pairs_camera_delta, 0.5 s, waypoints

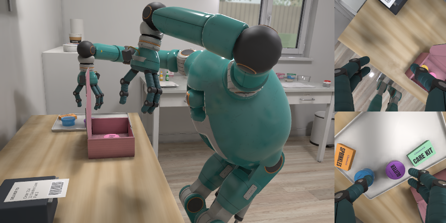R -343 -29 1206, -3 97 26, 95 11 -29, 71, tips 0 -45 145, 12 44 146, -12 44 147. L -86 -23 751, -25 96 10, -74 -25 62, 81, tips 0 50 146, 12 -49 147, -12 -49 147. Base. Camera 402, 4 -96 -27

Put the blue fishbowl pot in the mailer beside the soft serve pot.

R: position x=-91 y=+17 z=+3 rotation rx=-0.1 ry=+9.3 rz=+3.0 grip=+1 thumb thumb_x=+0 thumb_y=+0 thumb_z=+0 index index_x=+0 index_y=+0 index_z=+0 middle middle_x=+0 middle_y=+1 middle_z=+0 | L: position x=+0 y=+0 z=+0 grip=-1 thumb thumb_x=+0 thumb_y=+1 thumb_z=+0 index index_x=+0 index_y=-1 index_z=+0 middle middle_x=+0 middle_y=-1 middle_z=+0 | base forward=+0 left=+0 turn_left=+0.0
